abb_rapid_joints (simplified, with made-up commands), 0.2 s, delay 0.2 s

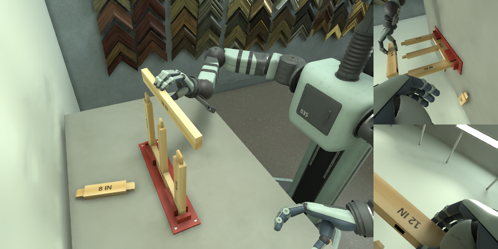R joints 92 47 80 107 -43 29 -115, 626 -97 289, 92 37 -12, 8 13 99, 34, tips 13 16 104, 17 62 105, 3 63 105, -11 62 102. L joints 160 16 -43 126 -65 3 -117, 492 306 144, 79 15 -59, -27 95 -12, 57, tips 12 -4 104, 18 -74 106, 3 -74 105, -11 -75 102. Torso joints 572. Base. Camera 791 438 637, -31 -71 -63, -92 39 1
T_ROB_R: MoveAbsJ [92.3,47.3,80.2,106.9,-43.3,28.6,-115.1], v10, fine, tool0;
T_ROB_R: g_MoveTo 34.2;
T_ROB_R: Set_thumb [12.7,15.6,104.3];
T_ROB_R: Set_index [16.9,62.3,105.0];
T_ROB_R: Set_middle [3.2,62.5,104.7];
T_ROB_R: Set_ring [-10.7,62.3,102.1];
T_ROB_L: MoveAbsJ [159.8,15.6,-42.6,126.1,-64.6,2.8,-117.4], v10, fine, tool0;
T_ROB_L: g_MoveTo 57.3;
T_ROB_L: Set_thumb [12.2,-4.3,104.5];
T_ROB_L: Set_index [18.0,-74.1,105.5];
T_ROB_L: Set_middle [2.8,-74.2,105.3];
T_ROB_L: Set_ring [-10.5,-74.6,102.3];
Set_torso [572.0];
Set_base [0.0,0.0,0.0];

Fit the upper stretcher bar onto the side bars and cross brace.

T_ROB_R: MoveAbsJ [85.9,38.9,80.1,98.9,-58.8,29.2,-123.7], v200, fine, tool0;
T_ROB_R: g_MoveTo 19.2;
T_ROB_R: Set_thumb [14.9,43.5,95.3];
T_ROB_R: Set_index [16.8,45.9,101.0];
T_ROB_R: Set_middle [3.6,54.3,102.7];
T_ROB_R: Set_ring [-10.4,57.8,101.3];
T_ROB_L: MoveAbsJ [159.9,15.5,-42.7,126.2,-64.6,2.7,-117.4], v10, fine, tool0;
T_ROB_L: g_MoveTo 57.8;
T_ROB_L: Set_thumb [12.3,-4.3,104.4];
T_ROB_L: Set_index [18.0,-74.2,105.5];
T_ROB_L: Set_middle [2.8,-74.0,105.3];
T_ROB_L: Set_ring [-10.5,-74.7,102.3];
Set_base [0.0,-0.2,0.0];
